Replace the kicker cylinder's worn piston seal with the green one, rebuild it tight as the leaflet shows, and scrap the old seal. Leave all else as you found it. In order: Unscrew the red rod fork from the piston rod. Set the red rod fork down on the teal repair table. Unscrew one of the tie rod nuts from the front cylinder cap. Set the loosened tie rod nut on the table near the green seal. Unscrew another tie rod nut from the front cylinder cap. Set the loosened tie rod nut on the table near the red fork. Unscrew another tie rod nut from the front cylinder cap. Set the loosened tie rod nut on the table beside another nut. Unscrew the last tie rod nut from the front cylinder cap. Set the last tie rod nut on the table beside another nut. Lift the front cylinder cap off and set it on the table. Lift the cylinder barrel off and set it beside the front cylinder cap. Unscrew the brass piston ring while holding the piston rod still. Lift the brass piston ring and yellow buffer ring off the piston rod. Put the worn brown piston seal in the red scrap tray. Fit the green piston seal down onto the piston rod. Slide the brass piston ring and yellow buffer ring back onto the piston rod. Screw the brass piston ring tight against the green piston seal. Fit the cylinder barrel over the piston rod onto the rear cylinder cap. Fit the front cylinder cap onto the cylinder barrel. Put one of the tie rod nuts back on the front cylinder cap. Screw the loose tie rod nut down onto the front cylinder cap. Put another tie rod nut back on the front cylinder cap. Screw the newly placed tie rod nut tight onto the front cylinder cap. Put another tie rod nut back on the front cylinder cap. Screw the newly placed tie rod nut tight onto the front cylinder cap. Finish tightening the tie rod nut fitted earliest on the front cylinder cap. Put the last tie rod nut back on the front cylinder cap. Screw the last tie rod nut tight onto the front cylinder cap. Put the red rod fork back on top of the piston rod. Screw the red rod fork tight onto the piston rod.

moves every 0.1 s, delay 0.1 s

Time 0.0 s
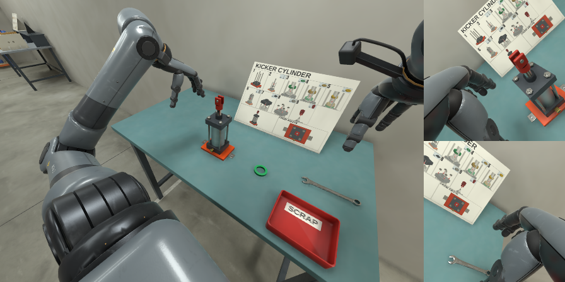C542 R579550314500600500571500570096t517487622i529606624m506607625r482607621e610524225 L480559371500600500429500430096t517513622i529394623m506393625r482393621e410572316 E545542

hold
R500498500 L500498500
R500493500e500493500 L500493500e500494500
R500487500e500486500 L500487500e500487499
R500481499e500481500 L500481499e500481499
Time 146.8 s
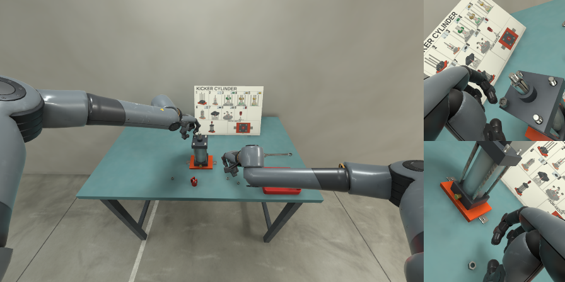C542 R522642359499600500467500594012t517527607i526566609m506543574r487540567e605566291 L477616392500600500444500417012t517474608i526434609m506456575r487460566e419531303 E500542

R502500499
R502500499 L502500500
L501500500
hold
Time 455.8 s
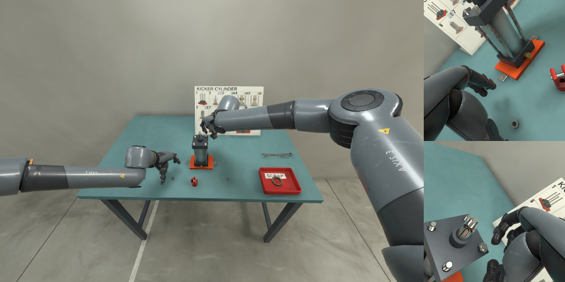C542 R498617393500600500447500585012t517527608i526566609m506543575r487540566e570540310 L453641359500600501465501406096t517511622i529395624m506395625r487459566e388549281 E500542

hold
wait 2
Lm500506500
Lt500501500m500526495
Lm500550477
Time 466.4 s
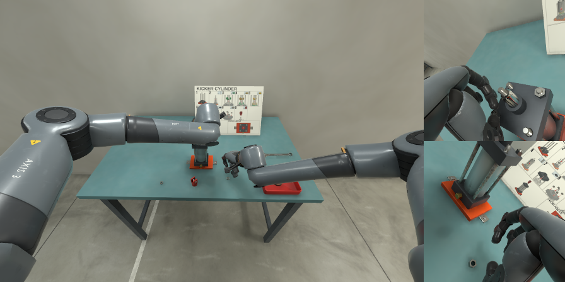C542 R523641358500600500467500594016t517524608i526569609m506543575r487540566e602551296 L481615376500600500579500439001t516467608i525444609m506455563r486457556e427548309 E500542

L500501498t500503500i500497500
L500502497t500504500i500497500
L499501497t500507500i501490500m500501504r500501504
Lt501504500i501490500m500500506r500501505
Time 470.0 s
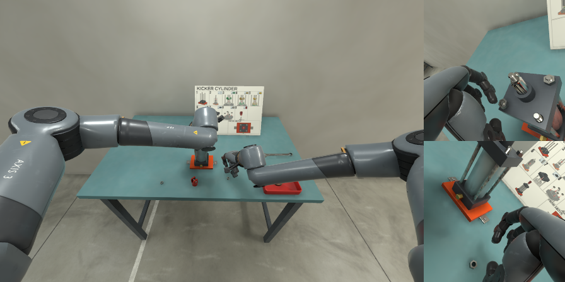C542 R523641358500600500467500594016t517524608i526569609m506543575r487540566e602551296 L481616372500600500579500439013t517473607i526433609m506456575r487460566e425548309 E500542

L515500513i500501500
L510500514
R501500500 L498500514i500503499
L486498512
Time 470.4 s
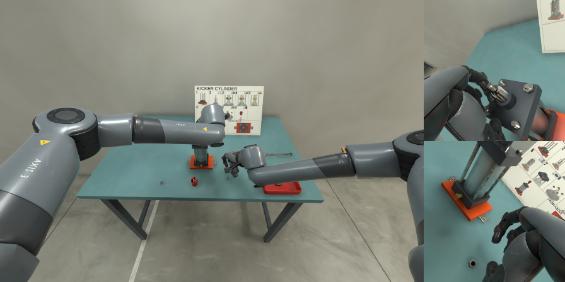C542 R523641358500600500467500594016t517524608i526569609m506543575r487540566e601551296 L484616377500600500579500439012t517473607i526434609m506456575r487460566e430549310 E500542

L480499502e486494496
L481499492
L485500486t499499500
R499499500 L490500485i500499500
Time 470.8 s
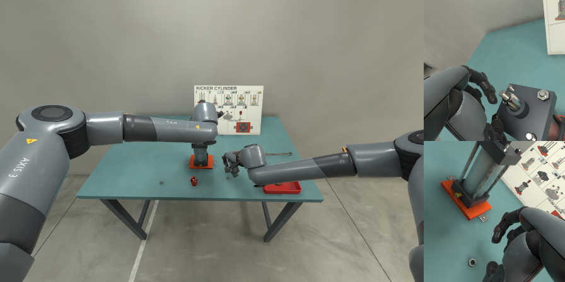C542 R523640358500600500467500594016t517524608i526569609m506543575r487540566e601551296 L477615376500600500579500439013t517475608i526434609m506456575r487460566e423546308 E500542

R498500500 L502502486t500499500
L513502489
L520501498
L519500507
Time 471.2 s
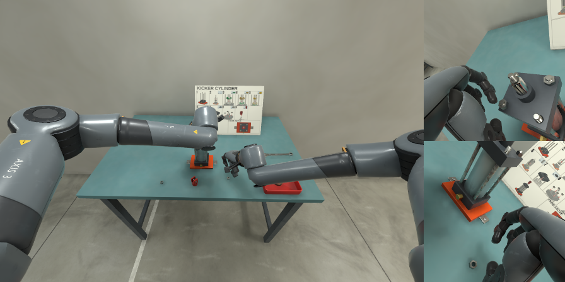C542 R523640358500600500467500594016t517524608i526569609m506543575r487540566e602551296 L481615372500600500579501439013t517474608i526433609m506456575r487460566e425547309 E500542

L515500513
L509500514i500504500
R501500500 L498499514
L486498512i500501500
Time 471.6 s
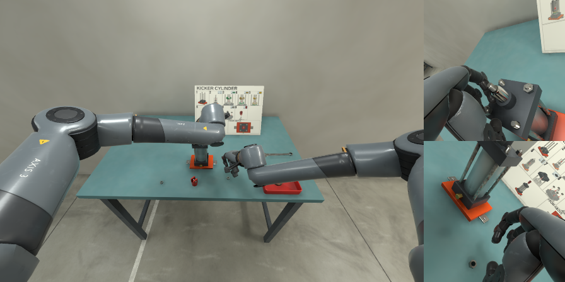C542 R523641358500600500467500594016t517524608i526569609m506543575r487540566e601551296 L484615377500600500579500439012t517474608i526434609m506456575r487460566e430548310 E500542

L481499502e486494496
L481500491
L485500486
L489500487
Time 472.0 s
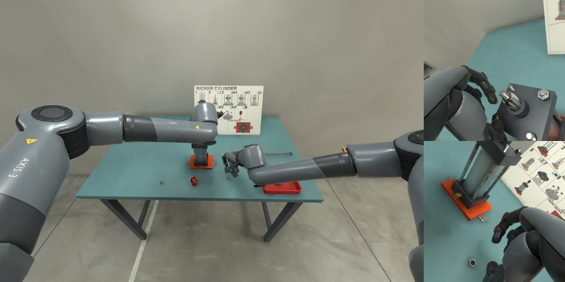C542 R523641358500600500467500594016t517524608i526569609m506543575r487540566e602551296 L477615376500600500579500439013t518475608i526434609m506456575r487460566e424546308 E500542

R498500501 L497501490
R499500501 L504500494
R501500500 L507500497
hold
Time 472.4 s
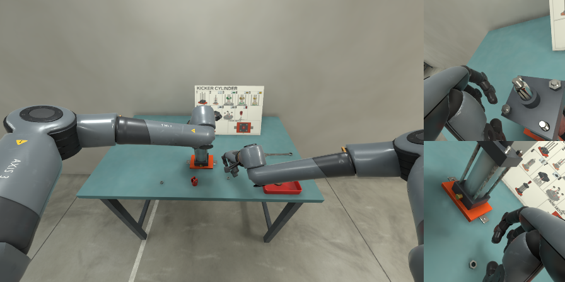C542 R523641358500600500467500594016t517524608i526569609m506543575r487540566e602551296 L478615373500600500579500439012t517474608i526434609m506456575r487460566e423546308 E500542

hold
hold
hold
hold
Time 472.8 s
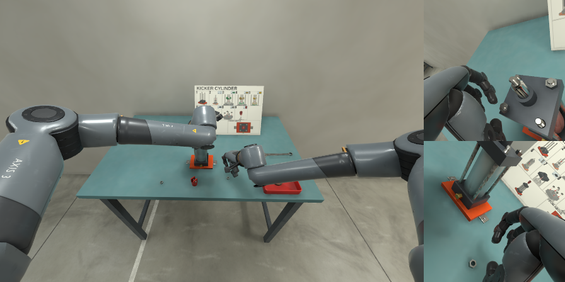C542 R523641358500600500467500594016t517524608i526569609m506543575r487540566e602551296 L478615373500600500579500439012t517474608i526434609m506456575r487460566e423546308 E500542

L505501505
L510501511
L509500515
L504499516
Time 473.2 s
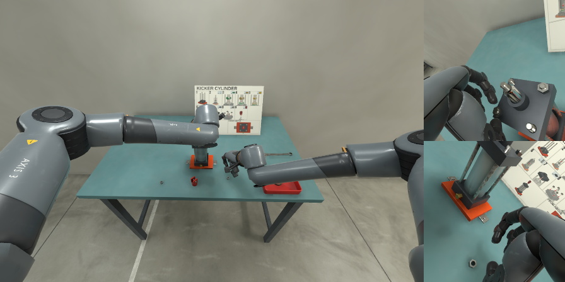C542 R523641358500600500467500594016t517524608i526569609m506543575r487540566e602551296 L480615377500600500579500439012t517474608i526434609m506456575r487460566e427547309 E500542

L494499506
L487499493
L485500486
L489500485
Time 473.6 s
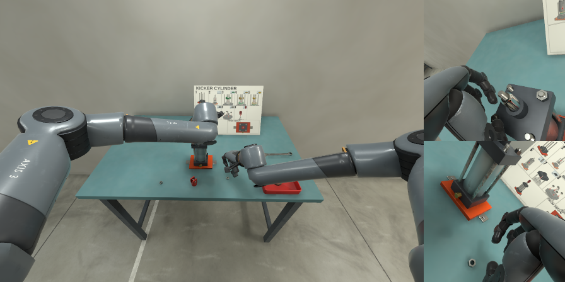C542 R522641358500600500467500594016t517524608i526569609m506543575r487540566e601551296 L477615376500600500579500439013t518475608i526434609m506456575r487460566e423547308 E500542

R498500500 L500502486t499498499e497497499
L513502489t500499500
R502500500 L520501498
L519500507
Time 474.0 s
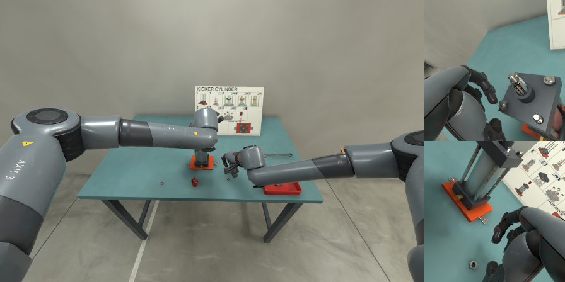C542 R523642358500600500467500594016t517524608i526569609m506543575r487540566e602552296 L481617372500600500579500439012t517473608i526433609m506456575r487460566e425548309 E500542

L514499513
L509500514
R501500500 L498499514
R500500500 L487498511
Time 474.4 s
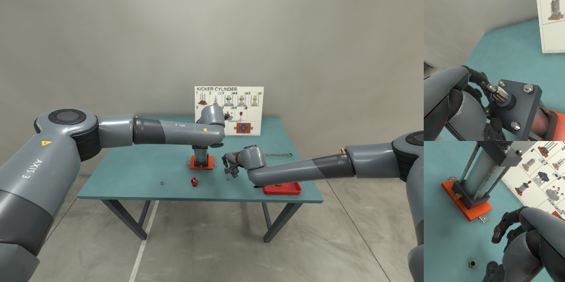C542 R523642358500600500467500594016t517524608i526569609m506543575r487540566e601551296 L484617378500600500579500439012t517473608i526434609m506456575r487460566e430549310 E500542

L481499501
L482500491
L485500487e482494494
L490500486t498498499e486494495
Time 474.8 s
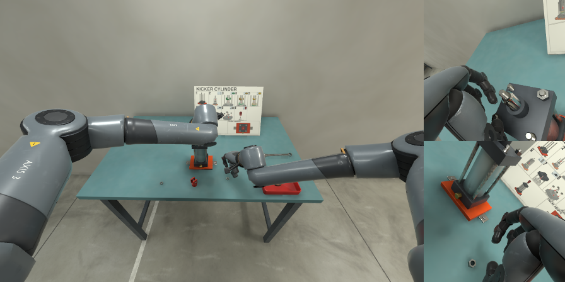C542 R523641359500600500467500594016t517524608i526569609m506543575r487540566e601551296 L477616376500600500579500439013t518474608i526434609m506456575r487460566e424547308 E500542

R499500500 L501501486
L513501489
R501500500 L519501498
L519500508
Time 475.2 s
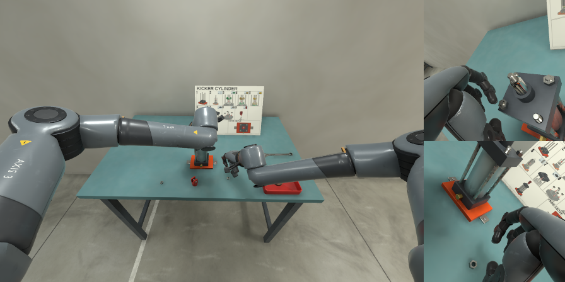C542 R523641359500600500467500594016t517524608i526569609m506543575r487540566e602551296 L481616372500600500579501439012t517473607i526433609m506456575r487460566e425547309 E500542

L515500513
L509501514
L497500513
L486498511
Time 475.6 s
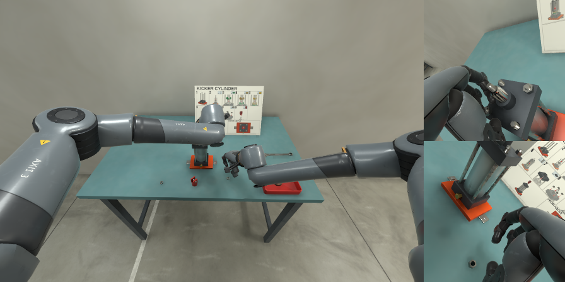C542 R523641358500600500467500594016t517524608i526569609m506543575r487540566e601551296 L483616377500600500579500439012t517473607i526434609m506456575r487460566e430548310 E500542

L481499502
L482499492e483493495
L485500486t499499500
L490500486t499498499
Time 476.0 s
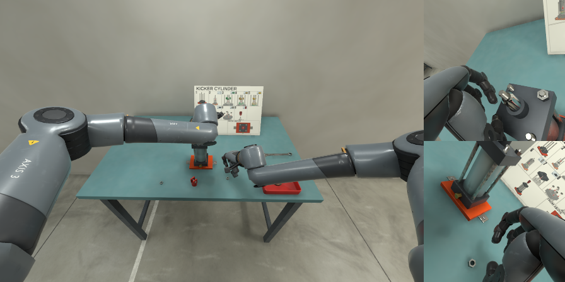C542 R523641359500600500467500594016t517524608i526569609m506543575r487540566e601551296 L477616376500600501579500439013t517475608i526434609m506456575r487460566e424547308 E500542

R498501500 L501503486
L513501489
R502500500 L519500498
L519499508
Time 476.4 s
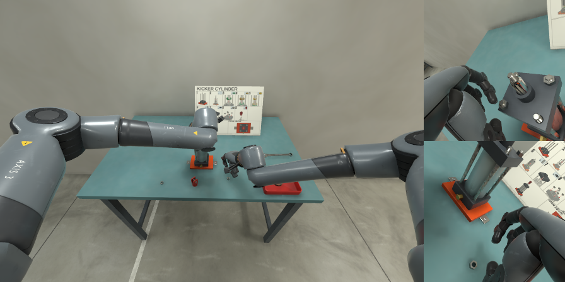C542 R523641359500600500467500594016t517524608i526569609m506543575r487540566e602551296 L481616372500600500579500439013t517474607i526433609m506456575r487460566e425548309 E500542

L515500513
L509501513
L497500513
L486498512
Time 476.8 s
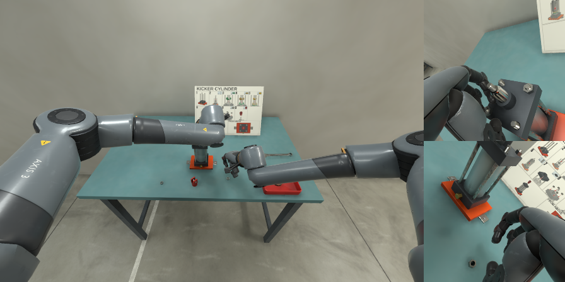C542 R523642358500600500467500594016t517524608i526569609m506543575r487540566e601551296 L483616377500600500579500439012t517474607i526434609m506456575r487460566e430549310 E500542

L481499502
L482500491e483493495
L485500486e482494494
L489500486e485498495
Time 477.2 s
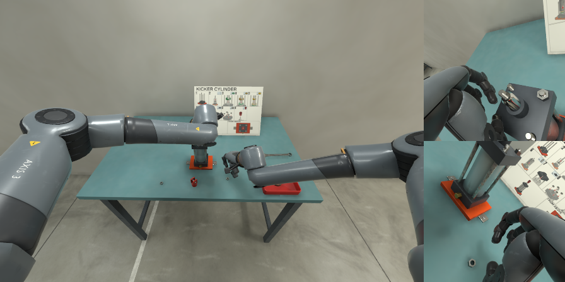C541 R523641359500600500467500594016t517524608i526569609m506543575r487540566e601551296 L477616376500600501579500439013t517475608i526434609m506456575r487460566e423547308 E500542

R498500500 L497501490t499498500e494500498
L504499495t500499500
L506501497
R502500500
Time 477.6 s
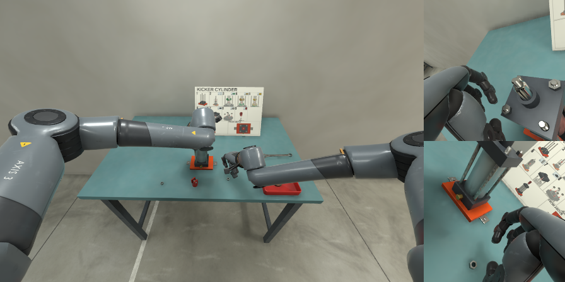C542 R522642358500600500467500594016t517524608i526569609m506543575r487540566e601552296 L477617373500600500579500439012t517473608i526434609m506456575r487460566e423548308 E500542

Lt500501500
hold
hold
hold
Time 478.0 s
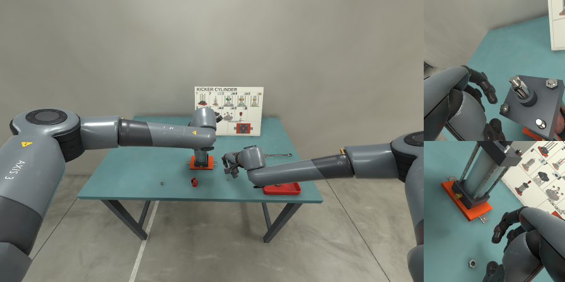C542 R523642359500600500467500594016t517524608i526569609m506543575r487540566e602552296 L478617373500600500579500439012t517474607i526434609m506456575r487460566e423548308 E500542

hold
hold
L504501497
L509502495
